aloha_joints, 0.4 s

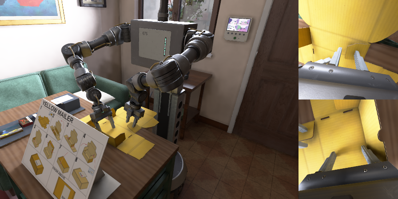R joints 74 23 -109 96 -42 -8 67, 471 -55 18, 0 42 -91, 100 0 0, 79. L joints 81 7 -119 115 -52 -26 11, 355 18 35, 4 -23 -97, 0 97 -23, 40. Torso joints 811. Base. Camera 997 585 629, -73 -51 -46, -58 81 4
[1.414, 0.118, -2.083, 2.009, -0.906, -0.453, 0.189, 0.36, 1.291, 0.400, -1.904, 1.673, -0.734, -0.143, 1.164, 0.72, 0.811, 0.000, 0.000, 0.000]

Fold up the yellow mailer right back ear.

[1.502, -0.125, -2.251, 2.215, -1.245, -0.701, 0.784, 0.12, 1.279, 0.390, -1.908, 1.656, -0.728, -0.143, 1.160, 0.72, 0.810, 0.000, 0.000, 0.000]
